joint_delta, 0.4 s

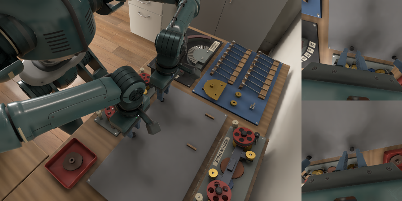R joints 107 32 -108 106 -78 78 -109, 426 -104 44, 0 0 -100, 0 -100 0, 26. L joints 90 26 -87 102 91 -93 76, 427 64 43, -1 0 -100, 0 -100 0, 26. Torso joints 268. Base. Camera 604 -290 550, -31 49 -81, 82 57 2

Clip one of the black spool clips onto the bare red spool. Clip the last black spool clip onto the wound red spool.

R469496484500467474507500 L472500483500470523499500 B500500500
